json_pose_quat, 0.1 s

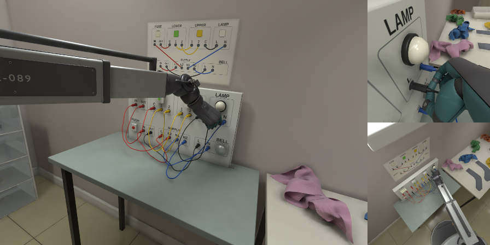R 835 -54 978, 54 30 -79, 32 -94 -14, 0, tips 15 41 102, 21 51 98, 7 33 70, -8 29 64, -17 31 57. Base. Camera 239 -446 1191, 70 65 -29, 70 -71 8
{"arm": {"position": [0.835, -0.054, 0.978], "rotation": [0.117, -0.936, -0.130, -0.304], "gripper": 0.000, "thumb": [0.015, 0.041, 0.102], "index": [0.021, 0.051, 0.098], "middle": [0.007, 0.033, 0.070], "ring": [-0.008, 0.029, 0.064], "little": [-0.017, 0.031, 0.057]}, "base": [0.000, 0.000, 0.000]}

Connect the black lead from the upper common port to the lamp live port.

{"arm": {"position": [0.843, -0.048, 0.977], "rotation": [0.116, -0.937, -0.136, -0.300], "thumb": [0.019, 0.051, 0.096], "index": [0.022, 0.042, 0.095], "ring": [-0.008, 0.029, 0.063]}}
